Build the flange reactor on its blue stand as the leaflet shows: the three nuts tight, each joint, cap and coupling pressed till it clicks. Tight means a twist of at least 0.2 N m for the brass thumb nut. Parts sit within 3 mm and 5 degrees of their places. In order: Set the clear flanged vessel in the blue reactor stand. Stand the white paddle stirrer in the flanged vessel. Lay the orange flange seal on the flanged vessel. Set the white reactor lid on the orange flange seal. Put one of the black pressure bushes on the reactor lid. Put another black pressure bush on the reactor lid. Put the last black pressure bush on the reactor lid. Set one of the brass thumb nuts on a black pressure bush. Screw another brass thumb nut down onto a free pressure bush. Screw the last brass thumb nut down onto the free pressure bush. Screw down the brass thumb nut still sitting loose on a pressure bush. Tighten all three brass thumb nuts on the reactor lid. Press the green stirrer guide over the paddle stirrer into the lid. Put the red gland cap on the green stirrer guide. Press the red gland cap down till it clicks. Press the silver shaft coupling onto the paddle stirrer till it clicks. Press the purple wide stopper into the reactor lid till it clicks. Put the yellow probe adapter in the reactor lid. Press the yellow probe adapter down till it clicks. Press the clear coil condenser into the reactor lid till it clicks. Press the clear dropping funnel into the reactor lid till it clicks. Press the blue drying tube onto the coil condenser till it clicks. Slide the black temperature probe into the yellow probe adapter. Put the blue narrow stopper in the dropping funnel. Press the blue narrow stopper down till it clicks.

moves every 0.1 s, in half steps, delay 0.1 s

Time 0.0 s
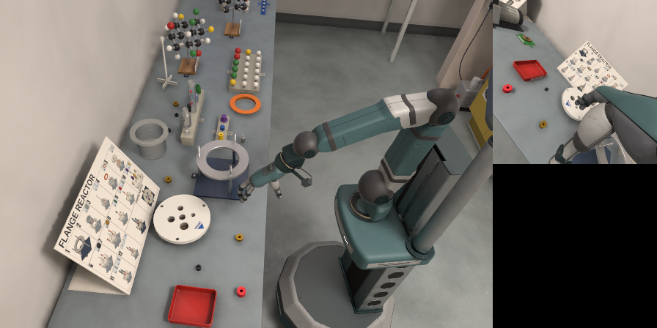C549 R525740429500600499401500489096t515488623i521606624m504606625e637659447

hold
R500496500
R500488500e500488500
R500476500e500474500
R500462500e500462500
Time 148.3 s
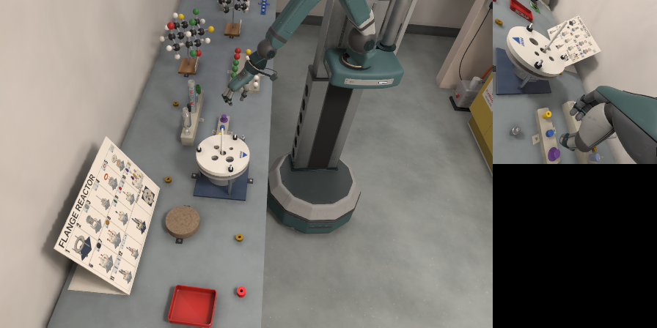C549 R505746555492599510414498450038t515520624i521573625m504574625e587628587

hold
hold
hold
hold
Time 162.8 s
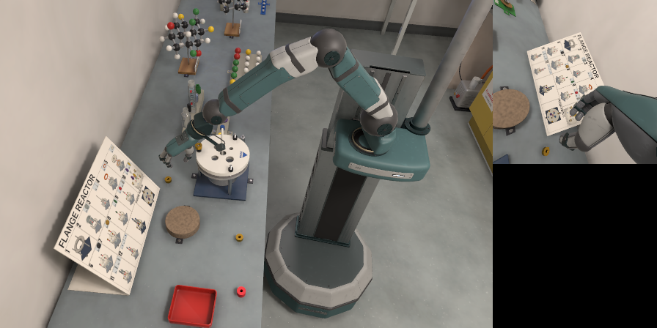C549 R456737456488597522408497460038t515521625i521574625m504574625e560636467

B573498479
B570499481
B568499481
B565499481
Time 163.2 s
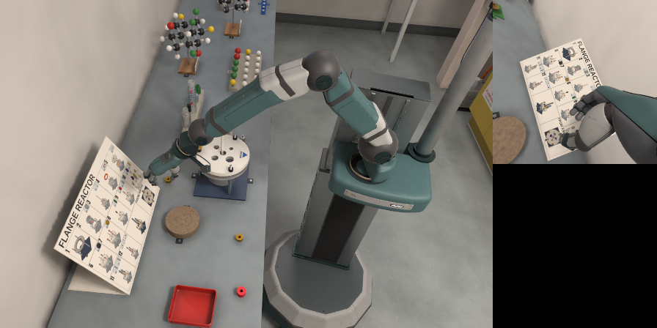C549 R447737437489597522406497466038t515521625i521574625m504574625e551636442

B561499481
B557499483
B553499484
B548499486
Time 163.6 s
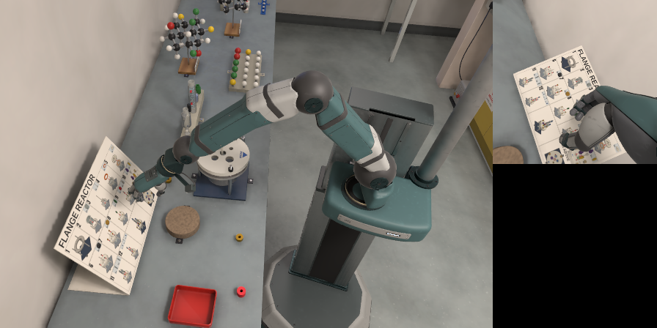C549 R439737423490597523404497471038t515521625i521574625m504574625e543636422

B544499488
B539499489
B533499491
B527500493
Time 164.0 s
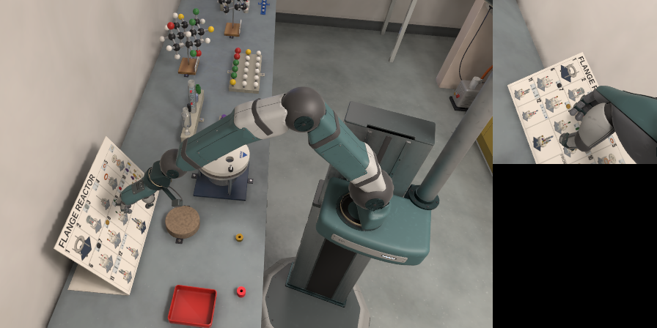C549 R433737413491597523403498474038t515521625i521574625m504574625e537636409

B521500495
R502498500 B516500495
B510500496
hold
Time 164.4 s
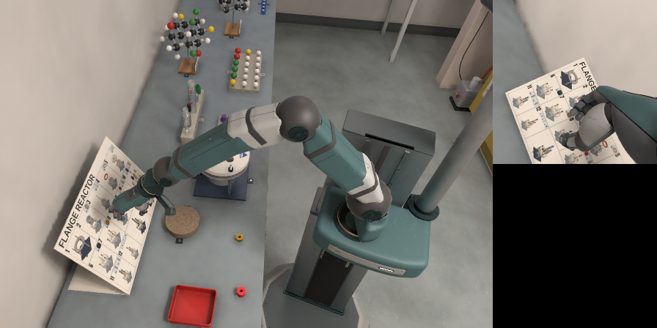C549 R431737408491597523403497475038t515521625i521574625m504574625e535636403

hold
hold
hold
hold
